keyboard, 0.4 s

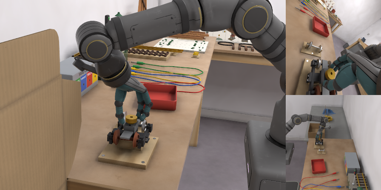R -13 316 726, 0 100 0, 78 0 63, 38, tips 13 14 104, 18 65 106, 3 65 105. Base. Camera 404, 2 34 94, 100 -5 0

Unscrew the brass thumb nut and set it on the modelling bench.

> x16 thumb 0 13 -1 index -1 -10 -1 middle 0 -7 0
